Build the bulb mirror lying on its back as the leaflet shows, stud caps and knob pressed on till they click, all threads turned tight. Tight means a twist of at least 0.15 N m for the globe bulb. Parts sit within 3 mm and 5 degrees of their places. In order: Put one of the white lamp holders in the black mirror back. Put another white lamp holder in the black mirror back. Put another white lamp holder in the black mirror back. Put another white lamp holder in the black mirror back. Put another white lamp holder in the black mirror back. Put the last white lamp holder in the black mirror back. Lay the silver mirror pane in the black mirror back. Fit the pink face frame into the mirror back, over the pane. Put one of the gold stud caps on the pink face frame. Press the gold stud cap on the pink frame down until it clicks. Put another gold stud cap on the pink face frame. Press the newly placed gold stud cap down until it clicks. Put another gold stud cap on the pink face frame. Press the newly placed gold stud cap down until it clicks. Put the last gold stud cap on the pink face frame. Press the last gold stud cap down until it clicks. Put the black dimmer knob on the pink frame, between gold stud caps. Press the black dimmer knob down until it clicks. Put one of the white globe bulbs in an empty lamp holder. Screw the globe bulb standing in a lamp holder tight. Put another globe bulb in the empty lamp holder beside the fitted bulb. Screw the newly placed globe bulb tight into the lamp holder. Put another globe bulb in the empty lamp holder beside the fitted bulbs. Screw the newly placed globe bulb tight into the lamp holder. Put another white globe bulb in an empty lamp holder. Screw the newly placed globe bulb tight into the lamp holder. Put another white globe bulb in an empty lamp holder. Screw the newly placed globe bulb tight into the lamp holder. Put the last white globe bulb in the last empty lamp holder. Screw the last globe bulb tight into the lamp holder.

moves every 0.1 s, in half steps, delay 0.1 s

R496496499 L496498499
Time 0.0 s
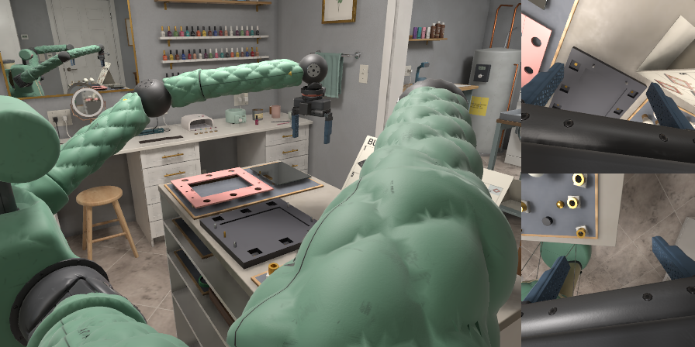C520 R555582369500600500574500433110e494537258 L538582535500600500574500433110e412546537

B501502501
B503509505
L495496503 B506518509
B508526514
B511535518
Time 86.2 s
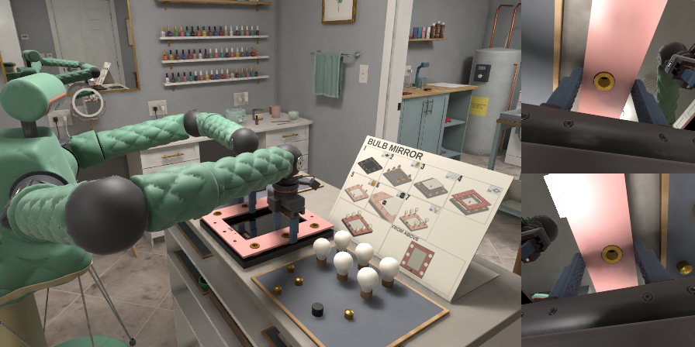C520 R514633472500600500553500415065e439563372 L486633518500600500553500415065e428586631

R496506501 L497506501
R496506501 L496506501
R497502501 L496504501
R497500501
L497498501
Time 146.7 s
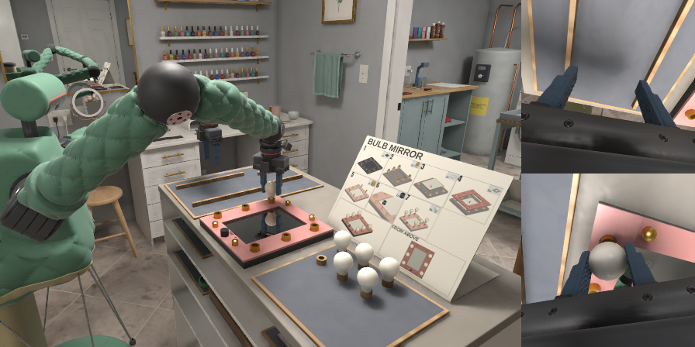C520 R507626532500600500575500433043e451524427 L453611572500600500553500415078e391579679

R497500501500614500500e508502520
R497500501500614500500e513510513
R497500501500612500500e513512513
R497500501500614500500e513512511
R497500501500614500500e513512511
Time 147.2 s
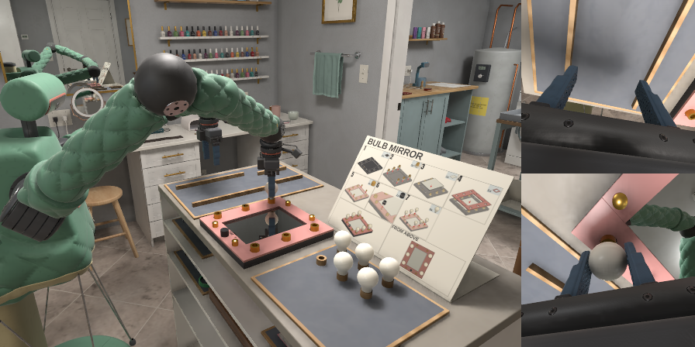C520 R507626532500600500480500402043e451523428 L453611572500600500553500415078e391579679

R497500501500614500500e513510511
R497500501500606500500e511510512
R497500501500570500500
hold
R497500501501504498500
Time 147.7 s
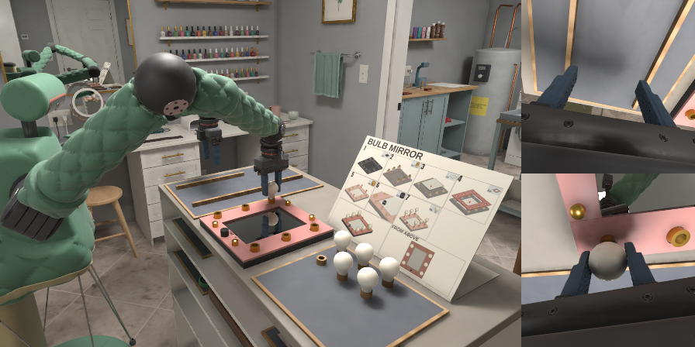C520 R507626532500600500420499439043e451523429 L453611572500600500553500415078e391579679

hold
hold
R499500502500498500510
hold
hold
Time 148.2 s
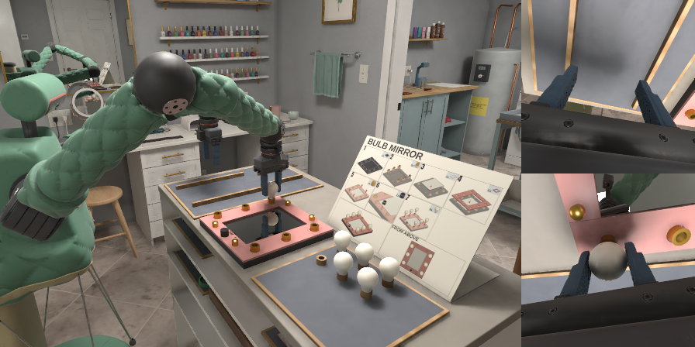C520 R507627532500600500420500440053e451523429 L453611572500600500553500415078e391579679

hold
R496494501500492500500e521526499
R496496501500454500500e542564474
R496498499500412500500
R499500497500392500500
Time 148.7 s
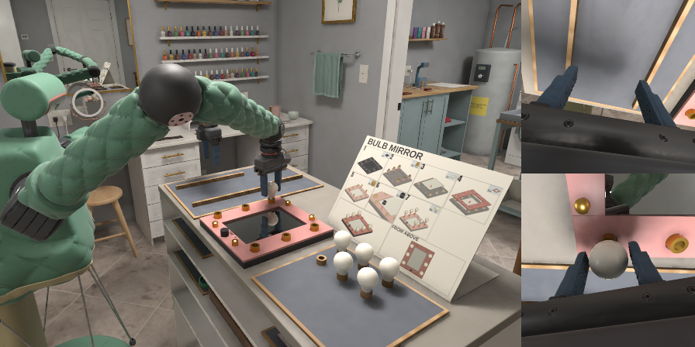C520 R507627533500600500444500417053e455531423 L453611572500600500553500415078e391579679

R498496499500388500500e532556485
R496496501500384500500
R496496501500386500500
R497496501500390500500
R497498501500398500500
